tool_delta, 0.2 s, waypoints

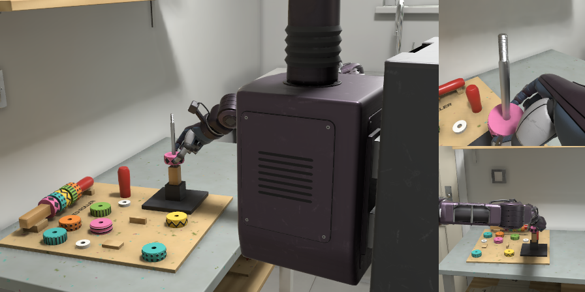R -117 408 1275, -63 77 -14, -22 0 97, 29, tips 13 11 105, 12 68 105, 5 38 53, -8 35 47, -18 35 43. Base. Camera 541, -1 29 96, 100 2 0

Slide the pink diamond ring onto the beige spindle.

R492500509500500500485t501514498i501486498m500500500r500500500l500500500 B500500500
